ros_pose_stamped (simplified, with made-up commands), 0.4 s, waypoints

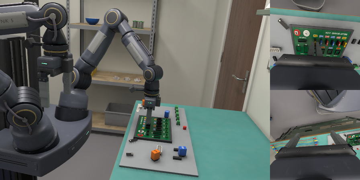R 219 -261 282, 0 0 -100, 0 100 0, 110. L 439 157 61, 0 0 -100, -10 100 0, 4. Base. Camera 570 -862 526, -19 93 -30, 97 22 7
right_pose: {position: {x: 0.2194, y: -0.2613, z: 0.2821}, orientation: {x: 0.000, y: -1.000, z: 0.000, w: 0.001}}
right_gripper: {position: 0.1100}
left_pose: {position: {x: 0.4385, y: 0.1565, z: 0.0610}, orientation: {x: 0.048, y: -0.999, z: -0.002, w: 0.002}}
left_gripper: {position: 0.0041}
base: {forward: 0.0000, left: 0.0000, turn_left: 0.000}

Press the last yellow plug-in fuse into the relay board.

right_pose: {position: {x: 0.2192, y: -0.2610, z: 0.2822}, orientation: {x: 0.000, y: -1.000, z: 0.000, w: 0.000}}
left_pose: {position: {x: 0.4383, y: 0.1567, z: 0.0562}, orientation: {x: 0.049, y: -0.999, z: 0.002, w: 0.003}}
left_gripper: {position: 0.0001}
base: {forward: 0.0008, left: -0.0001, turn_left: 0.000}
